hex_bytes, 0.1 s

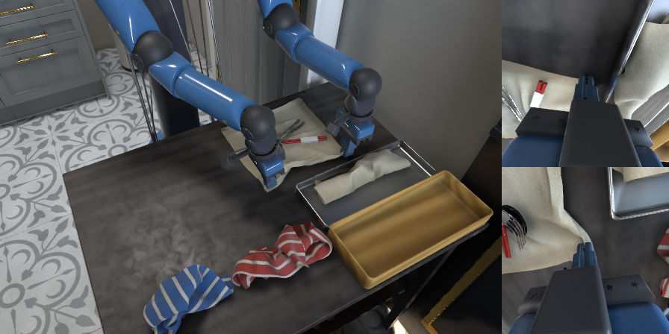R 45 773 616, 15 99 8, 46 0 -89, 2. L 259 773 725, 0 100 0, 46 0 -89, 2. Base. Camera 790, 0 76 65, 100 1 0

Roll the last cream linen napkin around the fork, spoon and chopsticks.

801805801800800800D467F3802810800800800D4F800800800
